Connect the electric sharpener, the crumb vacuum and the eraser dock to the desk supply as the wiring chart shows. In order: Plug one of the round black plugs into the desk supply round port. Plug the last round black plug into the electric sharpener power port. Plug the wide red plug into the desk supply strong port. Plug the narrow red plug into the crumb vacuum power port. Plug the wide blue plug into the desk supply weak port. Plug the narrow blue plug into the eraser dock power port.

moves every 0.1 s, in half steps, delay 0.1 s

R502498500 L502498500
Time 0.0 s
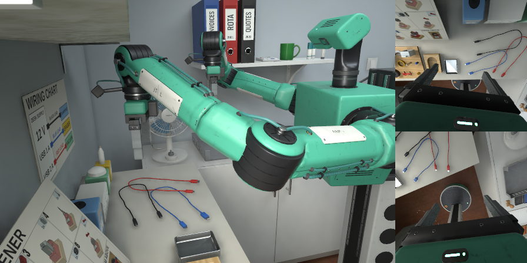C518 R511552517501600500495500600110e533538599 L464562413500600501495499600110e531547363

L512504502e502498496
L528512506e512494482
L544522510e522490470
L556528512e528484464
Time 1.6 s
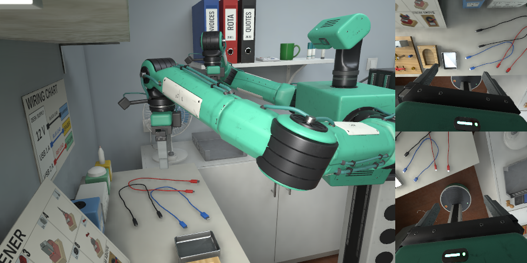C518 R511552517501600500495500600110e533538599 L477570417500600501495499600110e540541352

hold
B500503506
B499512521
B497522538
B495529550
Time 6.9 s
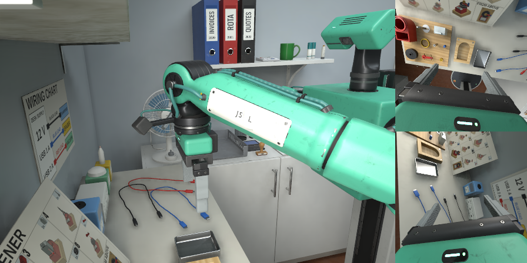C518 R480576461455562435428432486110e532542587 L497569370500600501475499597110e571541320

R508512510504504490500
R504504502
hold
hold
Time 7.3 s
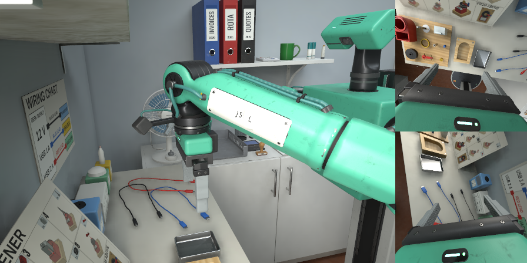C518 R481579463457566438423438487110e532543587 L497569370500600501475499597110e571541320

hold
hold
R504496500
R506496498
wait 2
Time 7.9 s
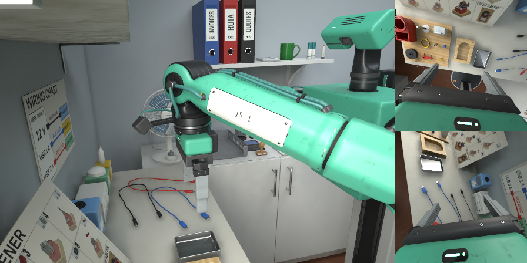C518 R482579463457566438423437487110e532542587 L497569370500600501475499597110e571541320

hold
R490508490502498494460
R476522480506496486460
R460538466510494478460
R446550456512492472460
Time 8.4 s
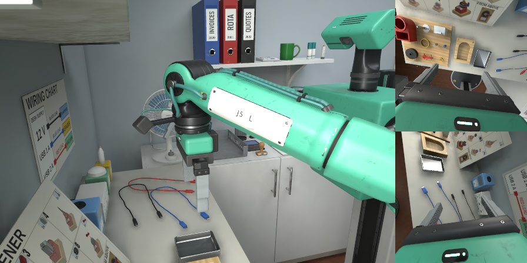C518 R478582460463571440419444483076e526542580 L497569371500600501475499597110e571541320

R436560450514490468460e434504410
R432564446516488466474
R432566444518488466500
R432568444518488466500
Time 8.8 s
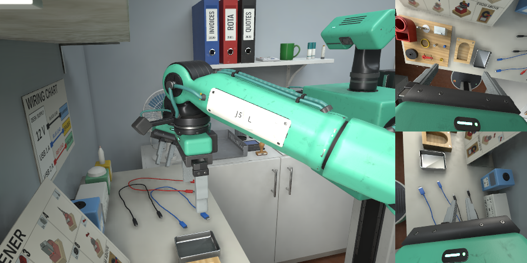C518 R464596449487583446410468471022e512545559 L497570370500600501475499597110e571541320

R434572448518488468500
R438574452518488472500
R454576462516490480500e470546370
R468572474512494486500e484542396
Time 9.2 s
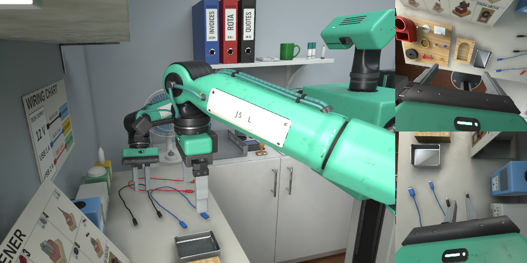C518 R450612438513590458409494460022e503555530 L497570370500600501475499597110e571541320

R484556490506498494500e492532438
R496538500e496526474
R500518504
R502504504
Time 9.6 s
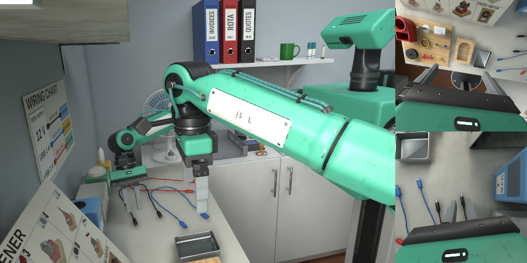C518 R447623435518591462410500457022e502560523 L497570370500600501475499597110e571541320

R502498502
hold
hold
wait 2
R502498504
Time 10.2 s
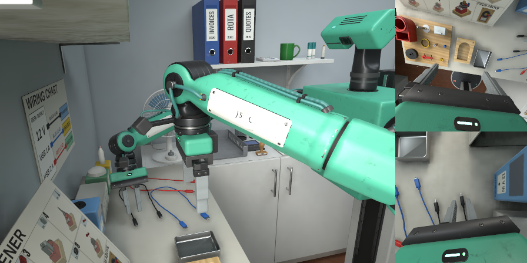C518 R447623435518591462409500458022e502560523 L497570370500600501475499597110e571541320

hold
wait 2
R502500500
R500502500
R500504500
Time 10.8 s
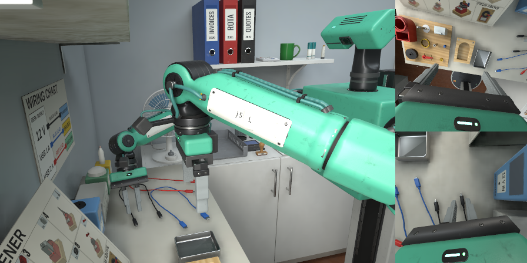C518 R446624435518591462409500458022e502561523 L497570370500600501475499597110e571541320

R500506502
R500506502500498500500
R500506500
R500508500
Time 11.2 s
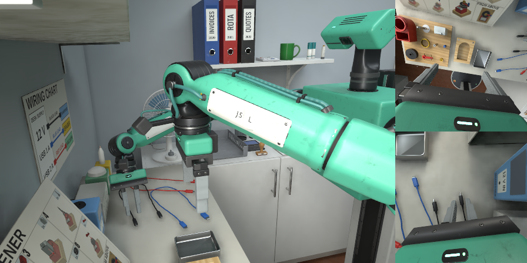C518 R446625435518591462410500457022e502562522 L497570370500600501475499597110e571541320

R502508502
R502508502
R502510502
R502510500
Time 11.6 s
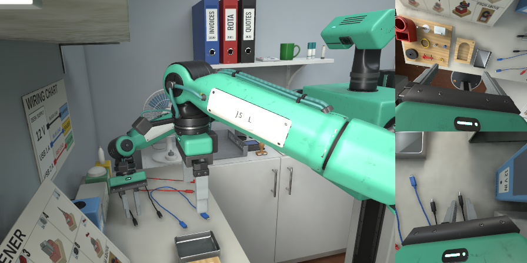C518 R446627435518591462410500457022e502563522 L497570370500600501475499597110e571541320

R502510500
R504510502
R504510502
R502508502
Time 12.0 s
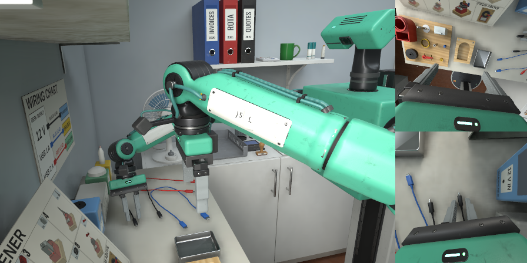C518 R446630435518591462410500457022e502565522 L497570370500600501475499597110e571541320

R502508500
R502508500
R502498502
R502498500
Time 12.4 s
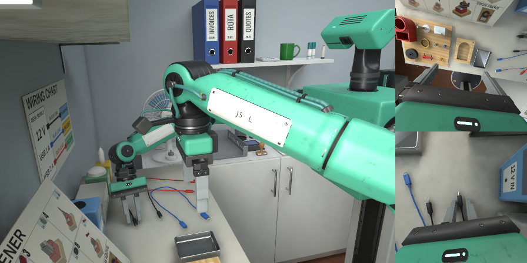C518 R446631435518591462410500457022e502566521 L497569370499600501475499597110e571541320

R502498500
hold
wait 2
R504498500
R506498498
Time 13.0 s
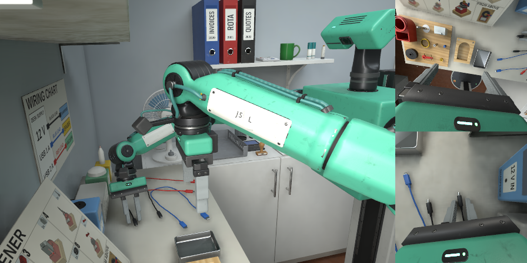C518 R446631435518591462410500457022e502566521 L497570370500600501475499597110e571541320

R508496494
hold
hold
hold
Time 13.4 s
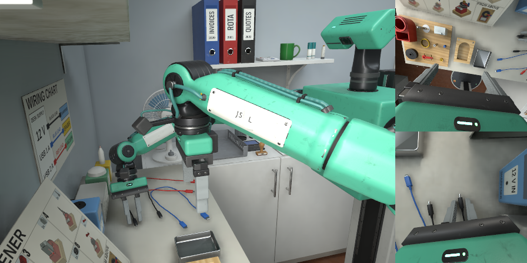C518 R447631434518591462410500457022e502565521 L497570370500600501475499597110e571541320

R504498502
hold
R502498502
R502498502500500500478
hold
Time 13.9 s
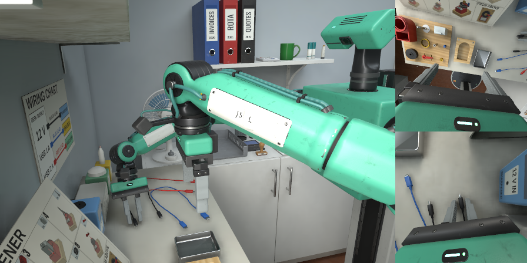C518 R447631434518591462410500457022e502565522 L497570370500600501475499597110e571541320

hold
hold
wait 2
R502494502
R502478502500504500500
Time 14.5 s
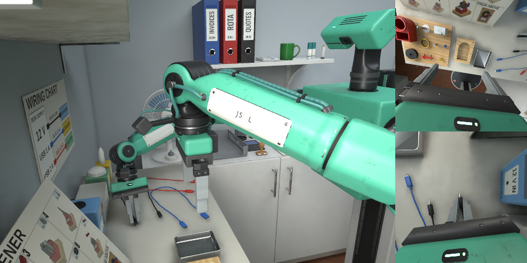C518 R447631434518591462410500457010e502565522 L497570370500600501475499597110e571541320

R502458502502510500500
R504450506504526502500
R506454510504542502500e504458536
R508470514504554500500e504458536
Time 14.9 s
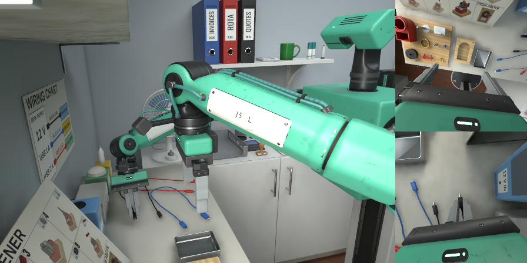C518 R447623435512592462404500470010e502558527 L497570370500600501475499597110e571541320

R508486516506562498500e506466532
R506496516506564498500e506464522
R506498516504566498500
R508498516502566498500
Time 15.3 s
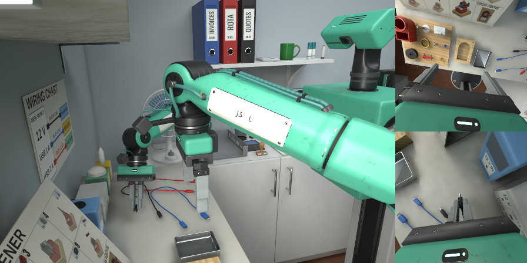C518 R448621438494593464401500516010e504549534 L497570370500600501475499597110e571541320

R508498518500566498500
R508500518500566500500e508460502
R508500520498566500500e506458492
R508498518496566502500e506460488
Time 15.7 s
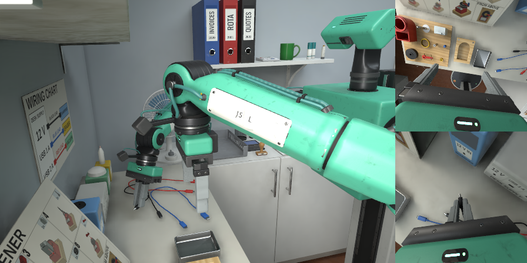C518 R449621442477593471421499562010e506540536 L497570370500600501475499597110e571541320

R508498518496564502500e506464484
R496500516496562504500
R478504510498556506500
R452510500498542504500
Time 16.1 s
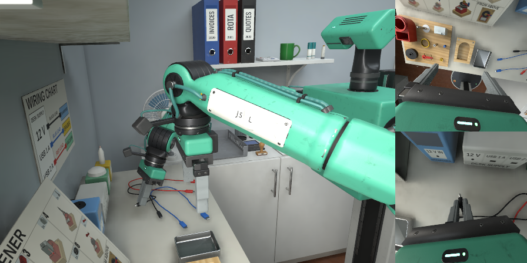C518 R448621446463591483458500591010e506534531 L497569370500600501475499597110e571541320

R432512490498528502500
R438510490500514502500e488530454
R458506492e492522466
R482500496e496512480
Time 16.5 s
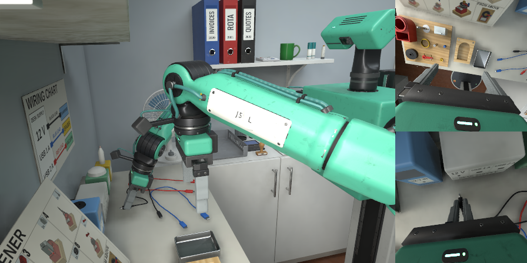C518 R435624444459590490475499597010e504538523 L497570370500600501475499597110e571541320

hold
R502496502
hold
hold
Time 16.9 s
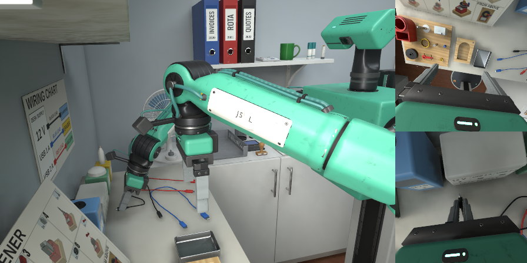C518 R434624443458590489474500597010e504538522 L497569370500600501475499597110e571541320

hold
hold
R502498502
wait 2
R500498502500502500500
R496498502
R494498502
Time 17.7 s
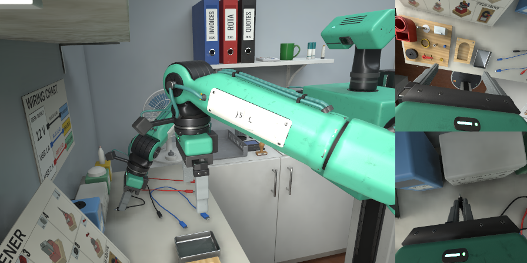C518 R433624443458590490475499597010e504539522 L497570370500600501475499597110e571541320

R492498500
R492496500
R492496502498502502500
R492496502
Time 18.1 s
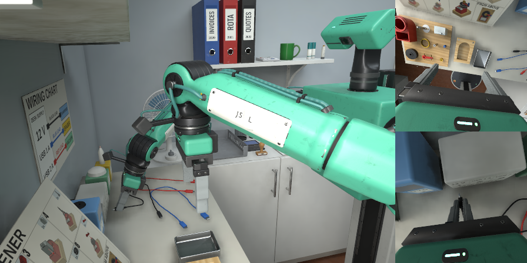C518 R431623443458590490475500597010e504540521 L497570370500600501475499597110e571541320

R492496502
R492496500
R490496500
R492496500
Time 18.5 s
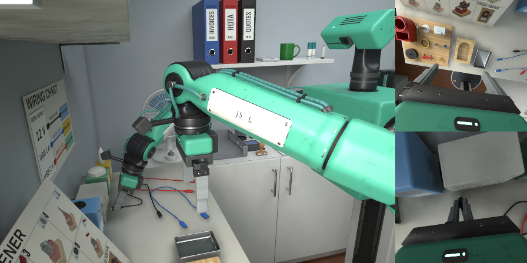C518 R429623443457590489476500597010e504541521 L497570370500600501475499597110e571541320

R494498500
R492498500500502500500
R490498500
R492498498
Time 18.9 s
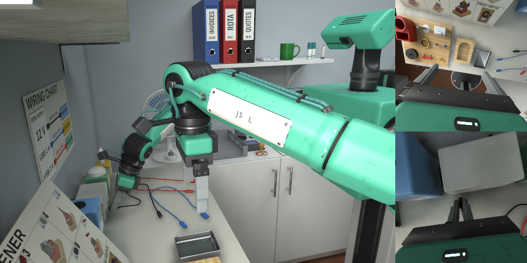C518 R427623443458590490477500597010e503542519 L497570370500600501475499597110e571541320

R490498500
R488498500
R486498500
R484500500500500502500
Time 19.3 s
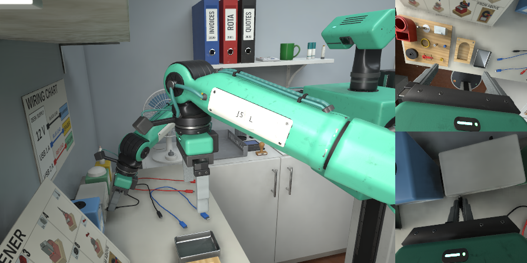C518 R425623442458590490477500597010e503544518 L497569370499600501475499597110e571541320

R482500498
R482500500
R500498502500500502500
hold
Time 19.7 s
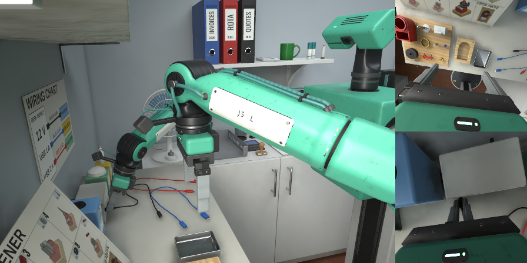C518 R424623442459591490476500597010e503545517 L498569370499600501475499597110e571541320

hold
hold
R500498502
hold
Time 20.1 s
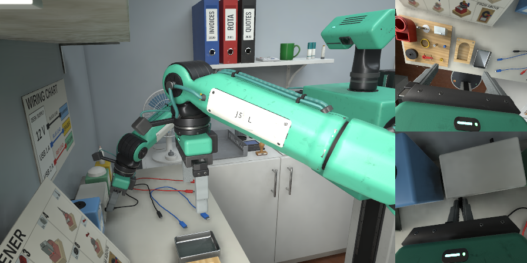C518 R424623442458590490476500597010e503544517 L497570370500600501475499597110e571541320

hold
R502498504
R504498504
hold
hold
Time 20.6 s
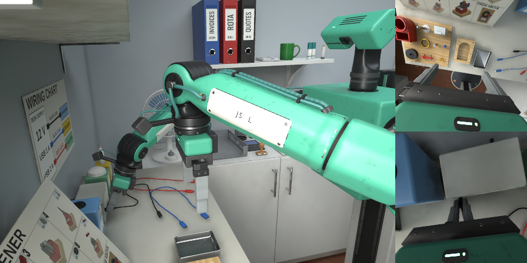C518 R424623442458590490476500597010e503544518 L497570370500600501475499597110e571541320

R504498504500500500514
R504498504500500500512
hold
hold
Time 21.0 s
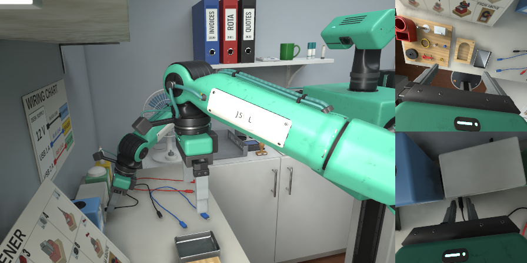C518 R425623442458590490476500597022e503544518 L497569370500600501475499597110e571541320

R506490502
R514472504
R522462506
R528470506
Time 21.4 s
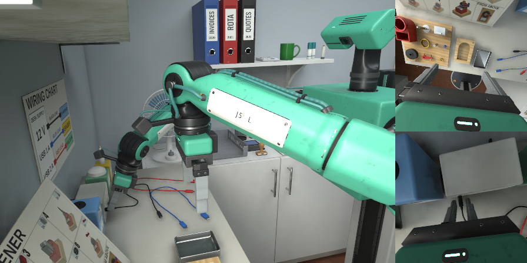C518 R426619443458590490476500597022e504540521 L497570370500600501475499597110e571541320

R536480508500498500500e506478516
R544484512500492500500e506478526
R550486510500478498500e506488538
R548492506502460494500e504504540
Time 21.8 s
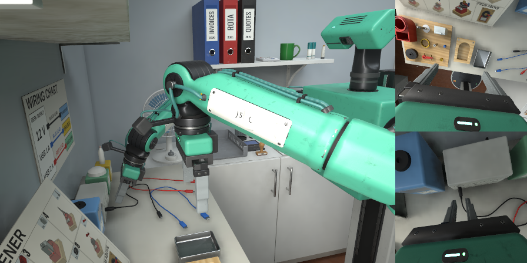C518 R434616444458590488472500596022e506535527 L497570370500600501475499597110e571541320

R544498502504446492500e502518540
R540504500504438492500e498528534
R536506500504434494500e498532530
R536506500504432496500e498534526
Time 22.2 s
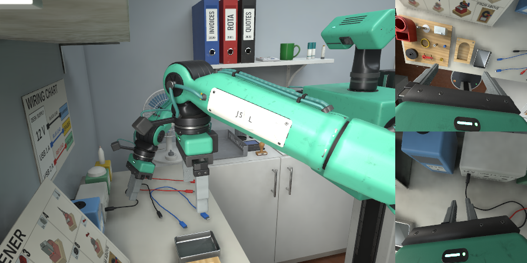C518 R443616444471593476436500576022e506539536 L497569370500600501475499597110e571541320

R538504500502432498500e498534522
R538504502502432500500
R538504502500432502500
R538504504498434502500
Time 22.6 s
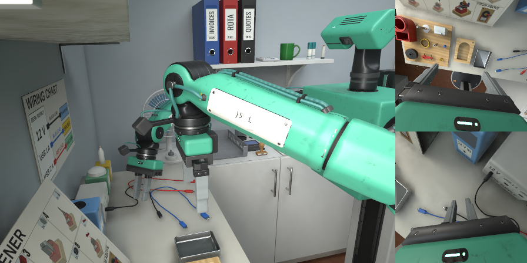C518 R451618444488594468406500535022e506546541 L497570370500600501475499597110e571541320

R540506504496434502500e498532510
R538506504494432502500e500532510
R536510504492436500500e496536500
R534516504492442498500
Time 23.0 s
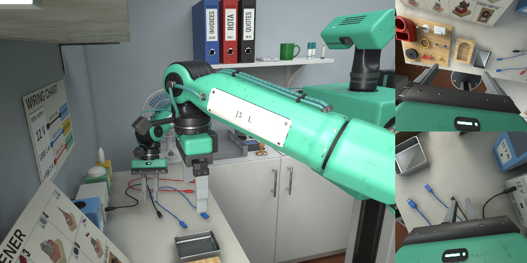C518 R459619445506592462401500485022e506553544 L497569370500600501475499597110e571541320

R528524504494454500500
R518530504496470500500
R510526502498484500500
hold
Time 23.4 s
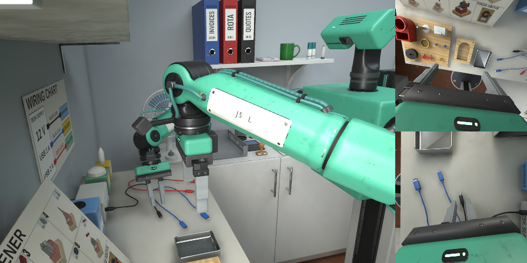C518 R464625446518591462410500457022e505559544 L497570370500600501475499597110e571541320

hold
hold
hold
R502500500
R502502498
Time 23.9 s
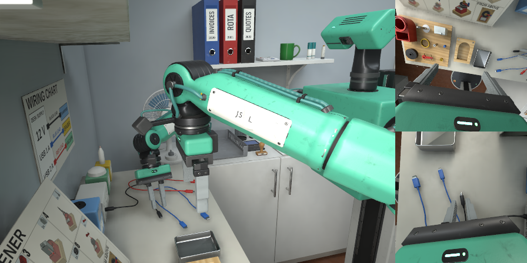C518 R464626445518591462410500456022e505559544 L497569370500600501475499597110e571541320

R502504498
R500504498
R500504496
R500504496
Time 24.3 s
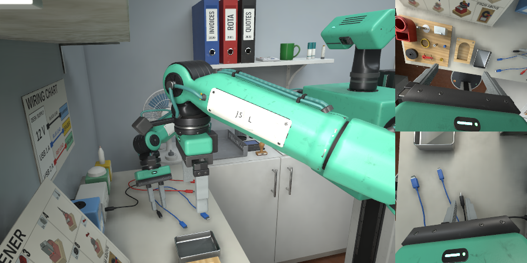C518 R464627445518591462410500456022e505560543 L497569370500600501475499597110e571541320

R500504496
R502506498
R502508500
R502510502
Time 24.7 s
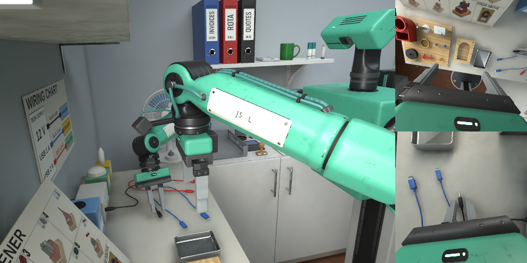C518 R464629444518591462410500456022e505561542 L497570370500600501475499597110e571541320

R502510502
R502510500
R502510500
R502510500
